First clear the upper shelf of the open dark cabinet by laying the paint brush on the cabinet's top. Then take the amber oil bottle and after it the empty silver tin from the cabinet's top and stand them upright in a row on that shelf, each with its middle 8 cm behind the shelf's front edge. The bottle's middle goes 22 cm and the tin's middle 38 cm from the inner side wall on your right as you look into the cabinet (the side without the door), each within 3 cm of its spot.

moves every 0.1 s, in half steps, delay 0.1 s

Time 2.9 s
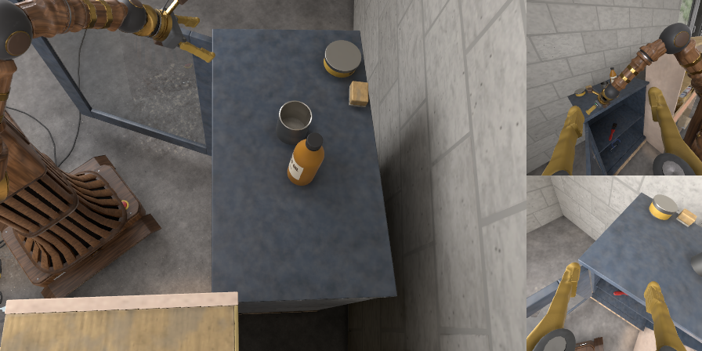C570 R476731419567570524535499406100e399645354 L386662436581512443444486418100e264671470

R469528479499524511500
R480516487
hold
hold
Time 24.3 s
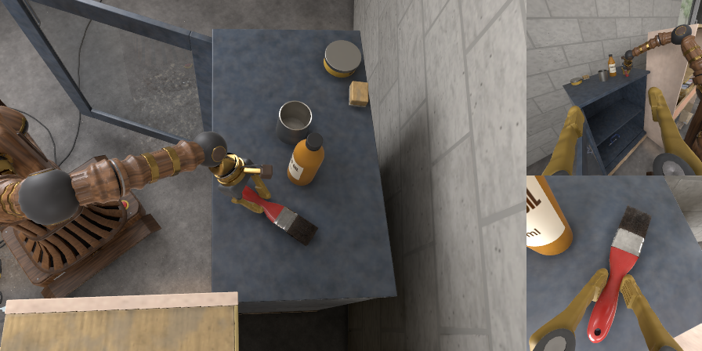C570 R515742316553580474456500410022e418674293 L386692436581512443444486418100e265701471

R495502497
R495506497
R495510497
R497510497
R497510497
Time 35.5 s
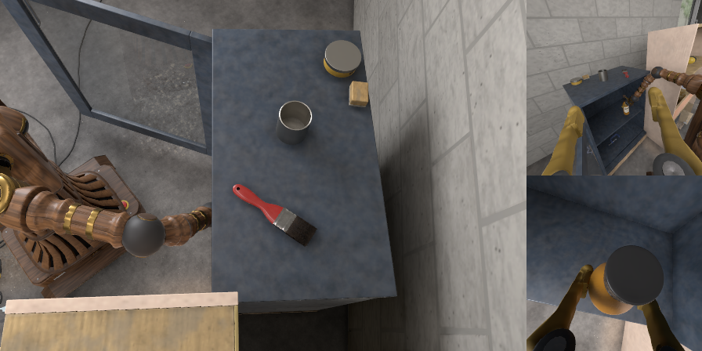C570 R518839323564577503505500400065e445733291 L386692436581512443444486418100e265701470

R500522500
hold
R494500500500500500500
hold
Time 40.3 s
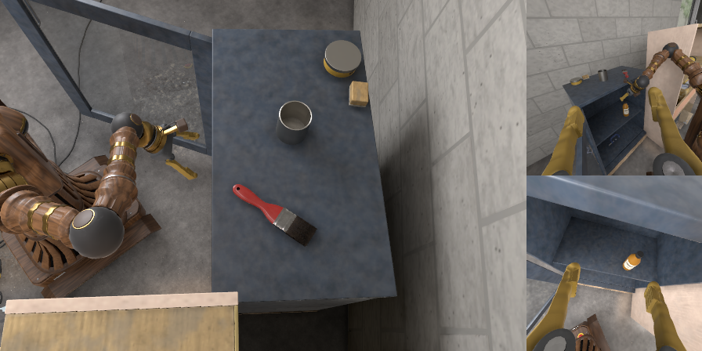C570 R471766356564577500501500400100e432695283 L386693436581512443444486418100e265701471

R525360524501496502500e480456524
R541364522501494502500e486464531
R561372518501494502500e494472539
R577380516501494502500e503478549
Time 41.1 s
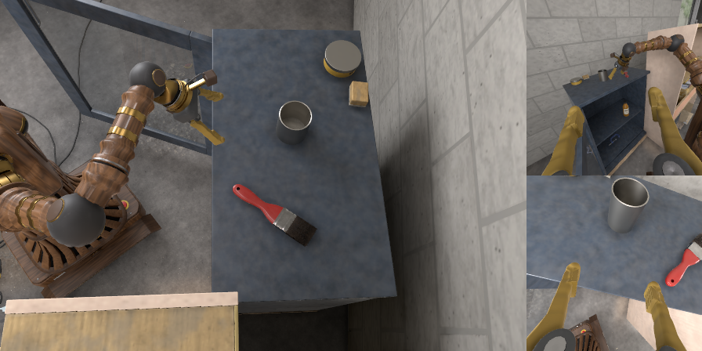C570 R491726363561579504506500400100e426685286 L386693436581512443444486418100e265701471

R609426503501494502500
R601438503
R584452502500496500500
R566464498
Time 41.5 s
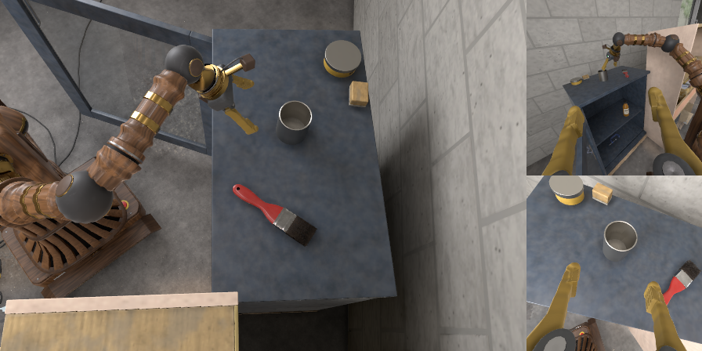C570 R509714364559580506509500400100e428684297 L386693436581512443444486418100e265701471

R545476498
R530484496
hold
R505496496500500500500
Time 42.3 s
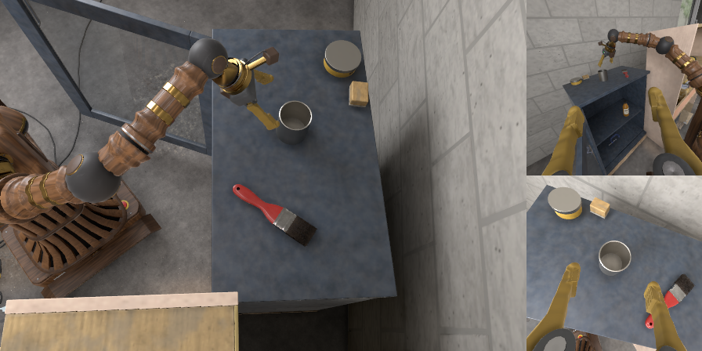C570 R518710364559580506510500401100e430685306 L386692436581512443444486418100e265701471

R501508498
R512520497
R525536499
R535550500
R544560500
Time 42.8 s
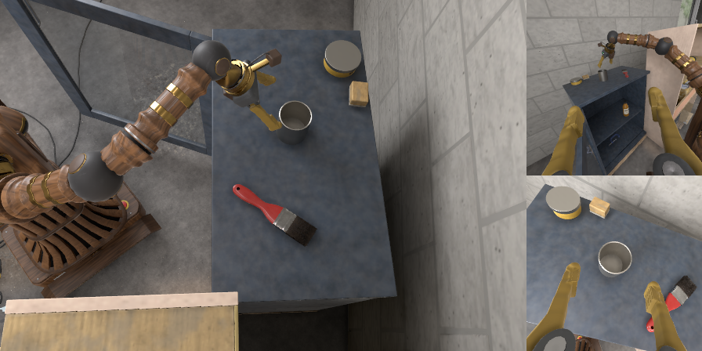C570 R520712365559580506510500401100e432686308 L386693436581512443444486418100e265701471

R546568502
R544570500
R539566499
R531554498
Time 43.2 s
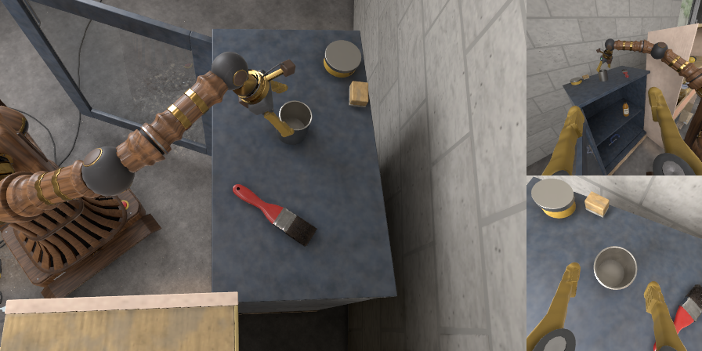C570 R529723366559581506510500401100e435692312 L386693436581512443444486418100e265701471

R524544497
R513534496
R507524496
R500514494
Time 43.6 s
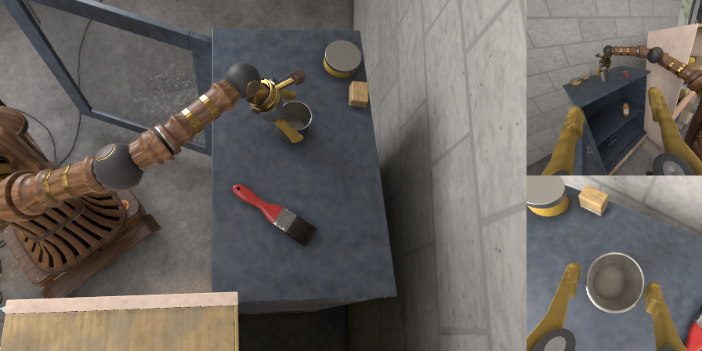C570 R535731366559581506510500401100e438697317 L386693436581512443444486418100e265701471

hold
R490502494
hold
hold
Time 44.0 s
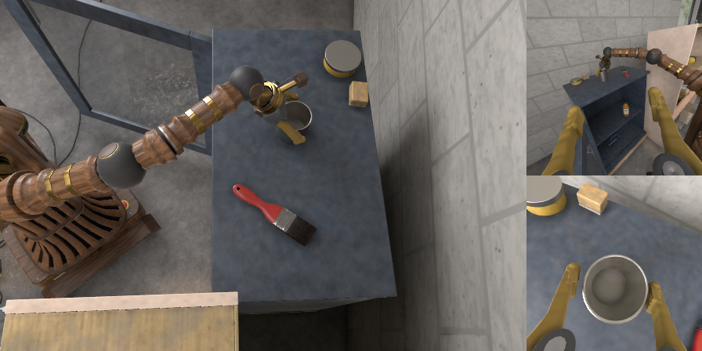C570 R536733366559580506510500401100e439698318 L386692436581512443444486418100e265701471

R490498493500500500477
hold
hold
hold
R488500493
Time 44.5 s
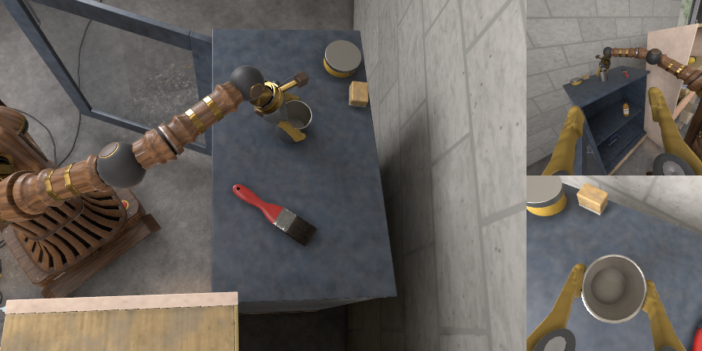C570 R536733366559581506510500401084e439699318 L386693436581512443444486418100e265701471

hold
R484488494499500498493
R478468494
R460448492e496500524
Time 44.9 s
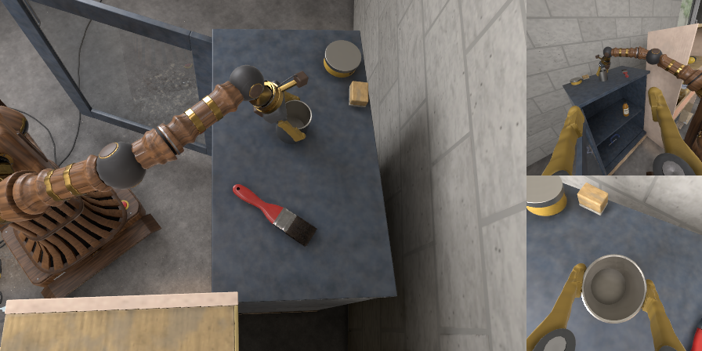C570 R536732366559580506511500401084e439698318 L386693436581512443444486418100e265701471

R433440492500498500500
R406444489500496500500
R385454489500494500500
R368466489500494500500
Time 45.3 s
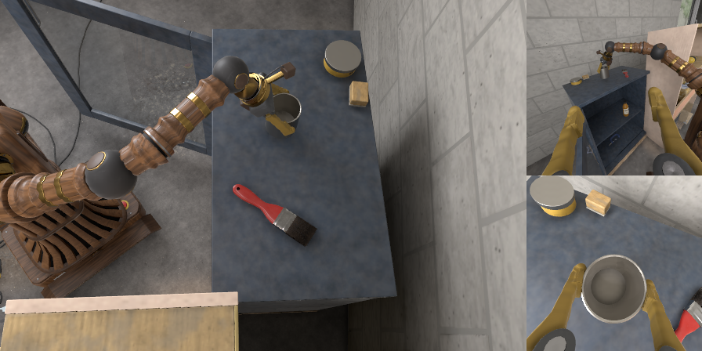C570 R526723366560580507512500401084e436693311 L386693436581512443444486418100e265701471

R360478489500494500500e475472439
R354488489500492500500e476480444
R352498489499492502500e478488450
R352506489499492502500
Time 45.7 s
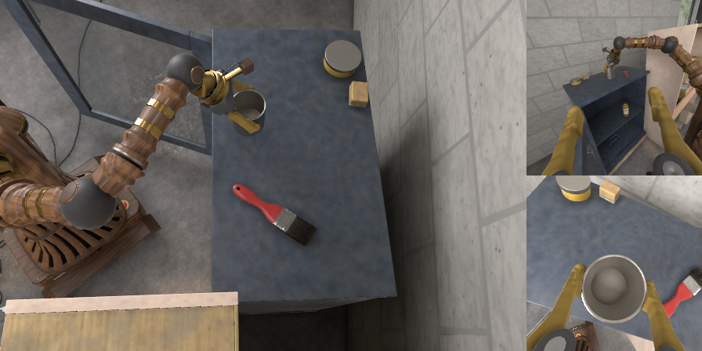C570 R505720365560579510516500401084e430686294 L386693436581512442444486418100e265701471

R352516491499492502500
R358534490499492502500
R365554492
R382578494499494502500e506512492
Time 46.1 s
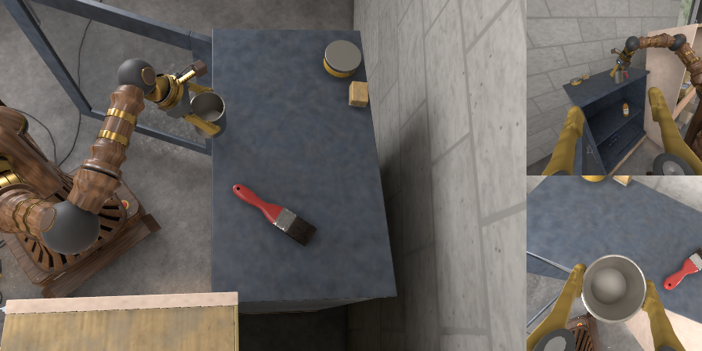C570 R482723364560579512521500402084e424684283 L386692436581512442444486418100e265701471

R404600498501494502500
R434618502501494502500
R462632504
R485638506e545530543
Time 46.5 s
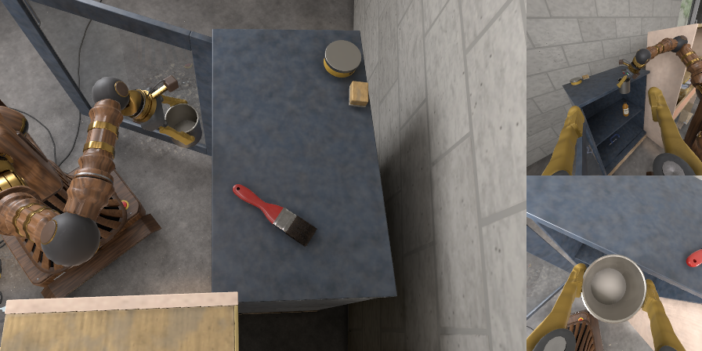C570 R467739364559579514524500403084e424687279 L386692436581512443444486418100e265701471

R502642506501498502500e552540552
R510642507501498502500e555544557
R514642506e554546566
R515640510e553548572
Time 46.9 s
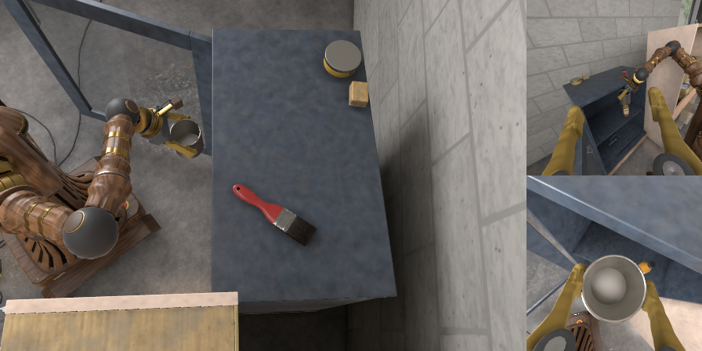C570 R468762366559580514524500403084e430693283 L386692436581512443444486418100e265701470

R515640510e551552579
R520634511500502500500e550556584
R526628511500504500500e546560585
R538620508500506500500e542564582
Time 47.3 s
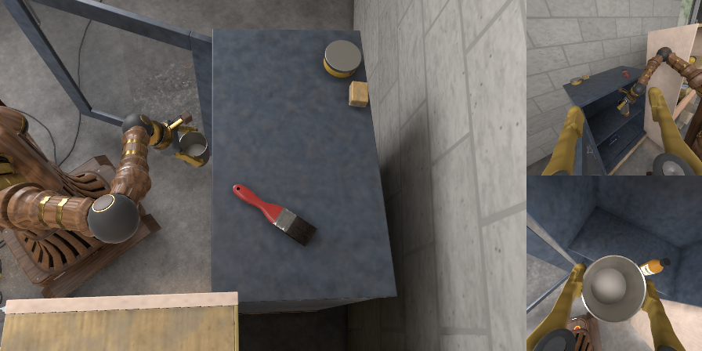C570 R471785368558580514523500403084e437700291 L386692436581512443444486418100e265701470

R555618503502508499500e537570575
R569616495502510499500e534578569
R580614490502512499500
R587610486500514500500
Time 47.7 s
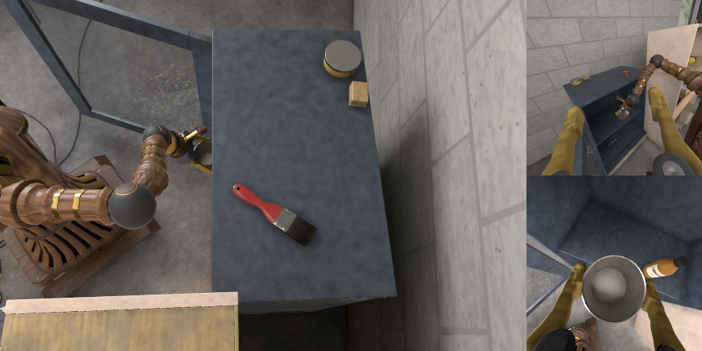C570 R480804369559580511519500402084e443710301 L386692436581512443444486418100e265701470

R593606484499514498500
R595604482499514498500e516588570
R594602480499514498500e512598573
R592604480502514499500e506602575
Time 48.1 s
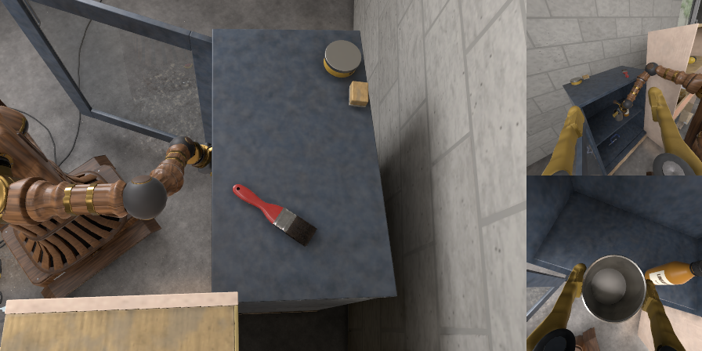C570 R495823366559580506511499401084e446721309 L386693436581512443444486418100e265701470

R588604480502514499500e499610579
R580604482502512499500e491618579
R568598483499510498500e482622578
R553588487499508498500e474620572
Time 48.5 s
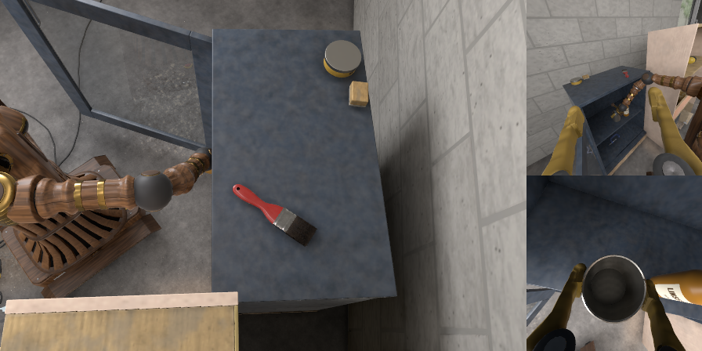C570 R510841364559581501503499400084e447736317 L386693436581512443444486418100e265701471

R535574490501506498500e474616561
R519558493501504498500
R507542494
R499526496
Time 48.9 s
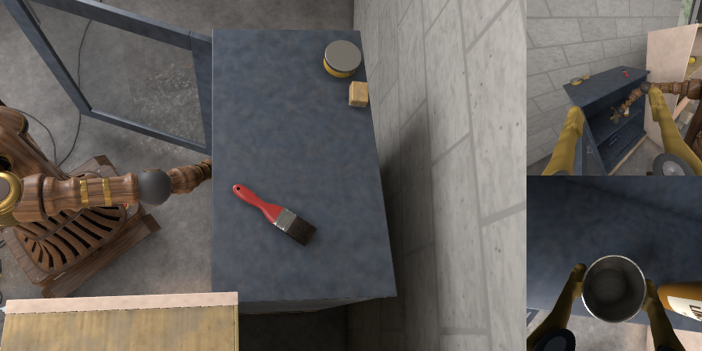C570 R516854362559581500500499400084e445751325 L386693436581512443444486418100e265701470

hold
R492500494500502500500
hold
hold
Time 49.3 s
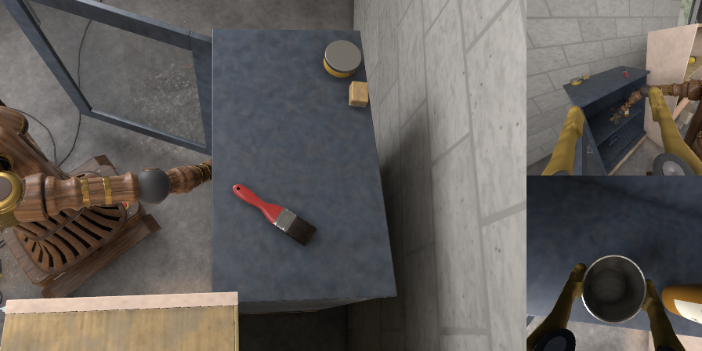C570 R517857363559580499499500400084e443756327 L386692436581512443444486418100e265701470

hold
R488494495
R488498495
R488502495
R488504495
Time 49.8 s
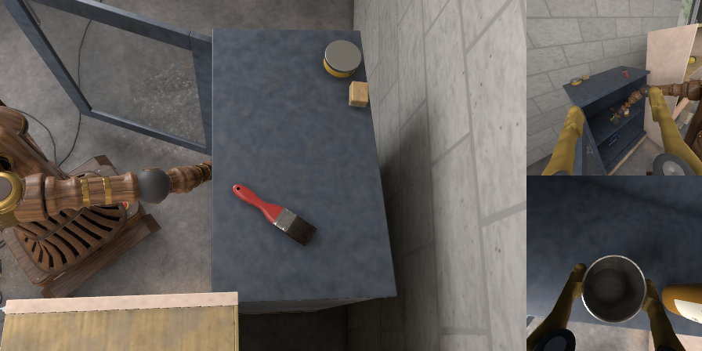C570 R517857363559581499499500400084e443756327 L386693436581512443444486418100e265701471

R488504495
R488504495
R488504495
R488506493
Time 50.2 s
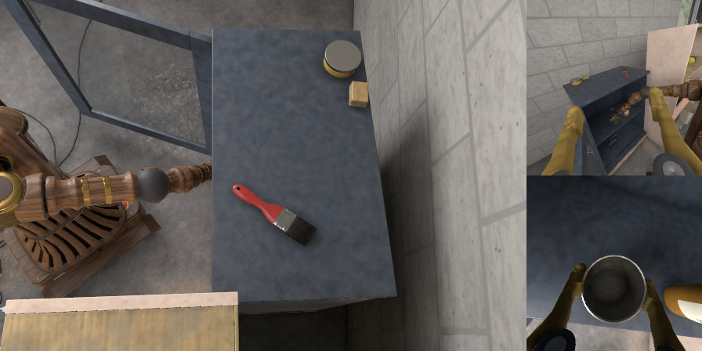C570 R517859363559581499499500400084e442758328 L386693436581512443444486418100e265701471

R488506493
R488492493 L499500496
hold
L499500498
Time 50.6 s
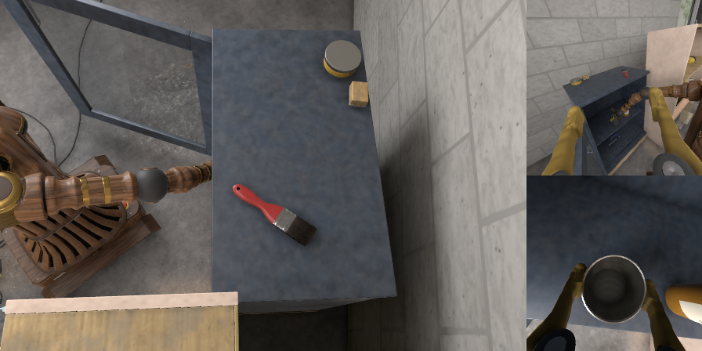C570 R517859363559580499499500400084e441759329 L386692436581512443444486418100e265701471

hold
hold
hold
R488492493499500498516
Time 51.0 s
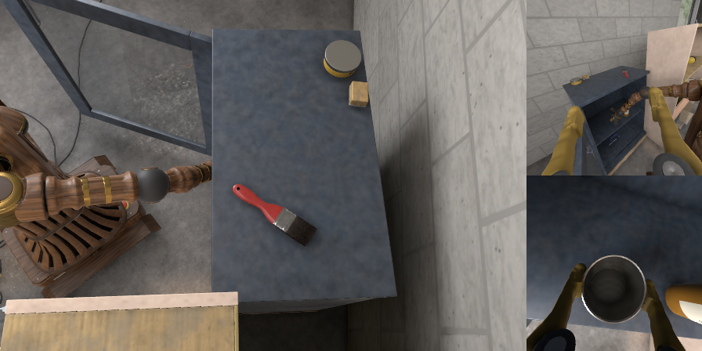C570 R517859363559581499499500400084e442759329 L386693436581512443444486418100e265701471

hold
hold
hold
R484490494
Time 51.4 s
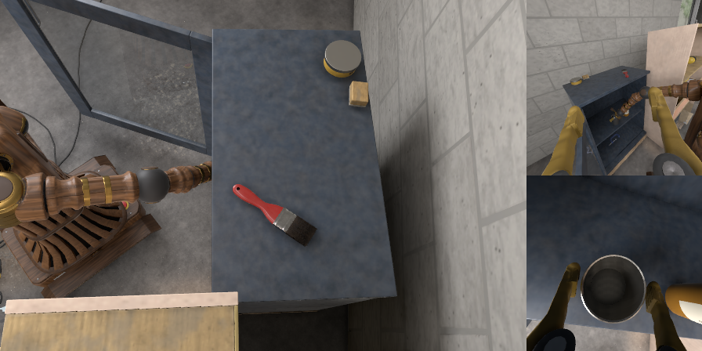C570 R517859363560580499499500400100e442759329 L386693436581512443444486418100e265701471

R478488494
R465482493
R445476495
R426468494
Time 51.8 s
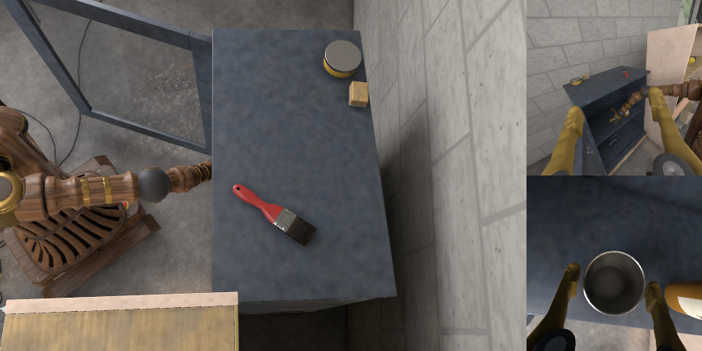C570 R515858363560580499499500400100e442757328 L386693436581512443444486418100e265701471

R409462494e514458482
R401462496
R394468499
R393480503499500504500
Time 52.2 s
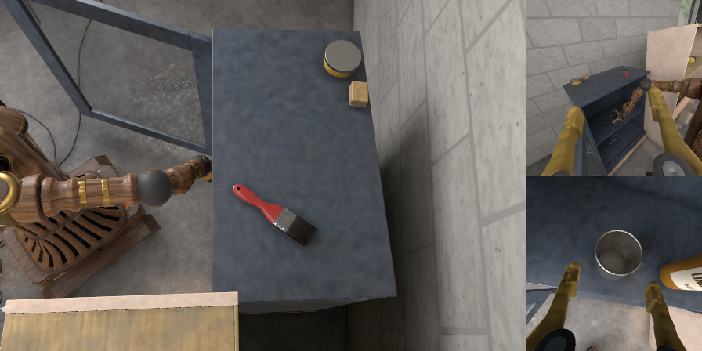C570 R501853363560580500499500400100e446747323 L386693436581512443444486418100e265701471

R391496503500500506500
R399506503500500506500
R410512504500500506500e495518520
R428512503500500506500e495520520
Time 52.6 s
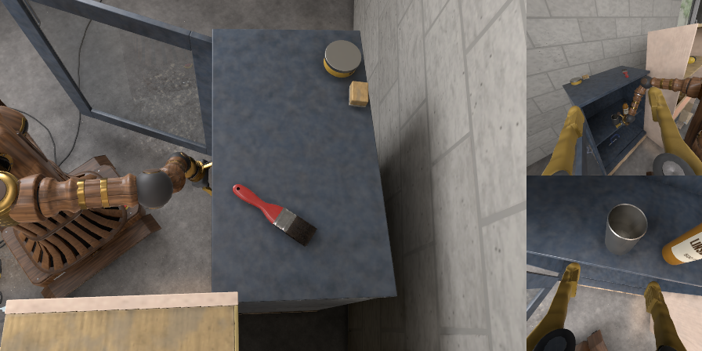C570 R485852364558582500499500400100e446743321 L386693436581512443444486418100e265701471

R445512503e495520518
R465508500499500504500
R479504500
hold
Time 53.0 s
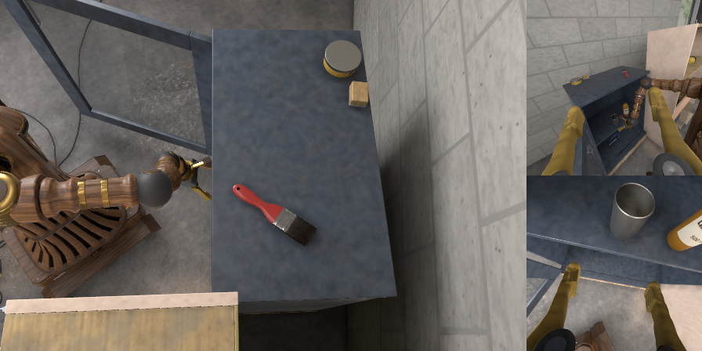C570 R476854365556583500499500400100e446744321 L386693436581512443444486418100e265701471

R495498497
hold
hold
hold
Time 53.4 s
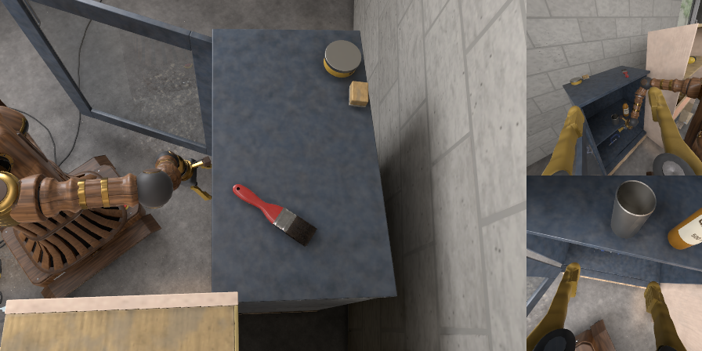C570 R476854365555583500499500400100e446744322 L386693436581512443444486418100e265701471

hold
hold
hold
hold
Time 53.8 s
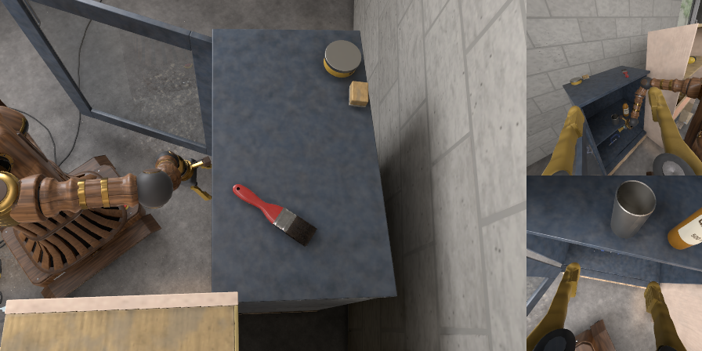C570 R476854365555583500499500400100e446744321 L386693436581512443444486418100e265701471

hold
hold
hold
hold
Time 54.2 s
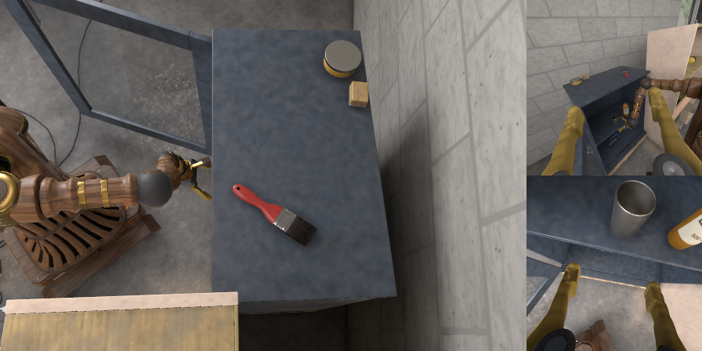C570 R476854365555583500499500400100e446744321 L386693436581512443444486418100e265701471

done
